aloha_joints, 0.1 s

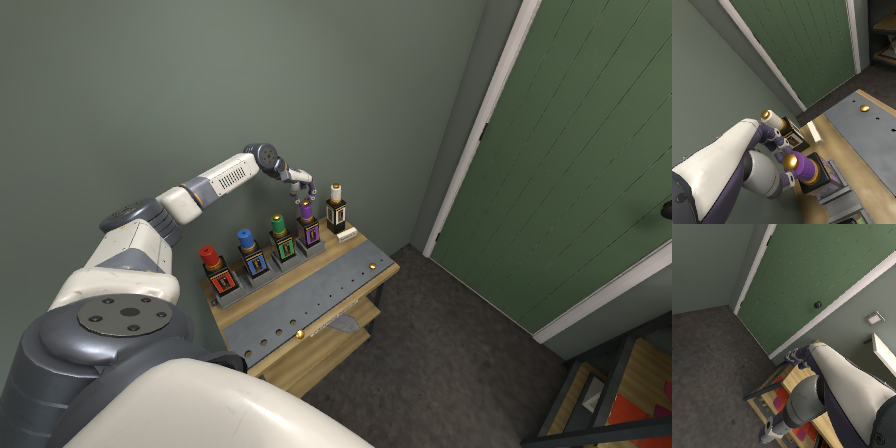R joints -1 142 -33 122 -32 7 163, 427 -456 392, 0 0 -100, 100 0 0, 96, tips 15 -12 123, 21 106 124, 4 106 125, -13 107 122, -28 104 102. L joints 45 63 -40 73 86 -57 -23, 611 479 252, 0 -4 -100, -94 34 -1, 18, tips 15 -29 124, 24 -65 125, 6 -60 125, -10 -41 61, -22 -40 55. Torso joints 850. Base. Head 32 44. Camera 120 43 765, 61 38 -69, 53 -85 0
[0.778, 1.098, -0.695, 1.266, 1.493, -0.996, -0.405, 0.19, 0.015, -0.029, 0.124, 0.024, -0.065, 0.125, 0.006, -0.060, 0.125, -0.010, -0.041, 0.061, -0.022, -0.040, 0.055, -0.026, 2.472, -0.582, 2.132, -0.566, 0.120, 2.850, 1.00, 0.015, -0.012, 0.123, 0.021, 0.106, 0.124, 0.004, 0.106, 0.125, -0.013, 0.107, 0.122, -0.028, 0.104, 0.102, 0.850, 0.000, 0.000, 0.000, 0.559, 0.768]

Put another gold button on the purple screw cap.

[0.779, 1.098, -0.695, 1.266, 1.493, -0.996, -0.404, 0.04, 0.016, -0.031, 0.124, 0.024, -0.063, 0.125, 0.006, -0.058, 0.124, -0.010, -0.041, 0.060, -0.021, -0.040, 0.055, -0.026, 2.472, -0.582, 2.132, -0.566, 0.120, 2.850, 1.00, 0.015, -0.012, 0.123, 0.021, 0.106, 0.124, 0.004, 0.106, 0.125, -0.013, 0.107, 0.122, -0.028, 0.104, 0.102, 0.850, 0.000, 0.000, 0.000, 0.558, 0.768]
